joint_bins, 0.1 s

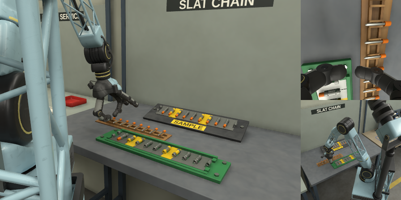R joints 4 24 -19 126 0 23 28, 556 -227 64, 8 -17 -98, 65 -74 18, 14, tips 0 -20 158, 30 125 157, 0 17 161, -30 125 157. Torso joints 504. Camera -375 -205 394, 95 -19 -26, -19 -98 2

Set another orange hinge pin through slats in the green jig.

118 135 117 118 134 141 156 23 128 128 128 128 128 128 128 128 128 128 128 128 128
